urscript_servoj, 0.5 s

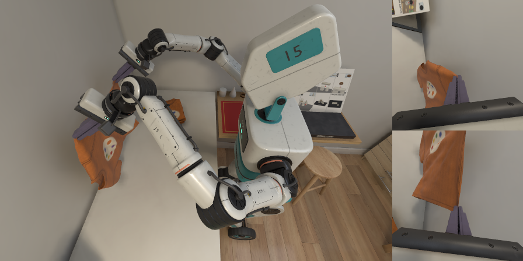R joints 124 22 -95 67 -97 71 -47, 695 -129 1226, 78 7 -63, 62 5 78, 2. L joints 131 30 -96 72 81 -78 -40, 663 211 1269, 79 7 -61, 60 10 79, 2. Torso joints 287. Base. Camera 309 506 1675, 4 -64 -77, -100 -8 1
servoj([2.1722, 0.3886, -1.6546, 1.1612, -1.6994, 1.2397, -0.8286]) # right
rq_move(251) # right
servoj([2.2892, 0.5206, -1.6780, 1.2552, 1.4164, -1.3681, -0.7010]) # left
rq_move(251) # left
set_torso([0.287])
set_base([0.000, 0.000, 0.0000])

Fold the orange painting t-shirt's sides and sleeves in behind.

servoj([2.1673, 0.4553, -1.6550, 1.3087, -1.6478, 1.3265, -0.7678]) # right
rq_move(253) # right
servoj([2.2820, 0.5847, -1.6587, 1.3983, 1.4802, -1.4665, -0.6339]) # left
rq_move(255) # left
set_base([0.000, 0.000, -0.0004])
